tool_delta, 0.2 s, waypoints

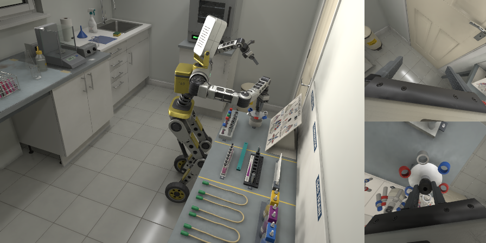R 604 969 1711, 0 100 0, -29 0 96, 31. L 639 792 2187, 69 71 13, 19 0 -98, 110. Base. Camera 1886, 3 55 84, 100 -6 0

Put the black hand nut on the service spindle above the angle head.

R500500505500500500470 B500500500
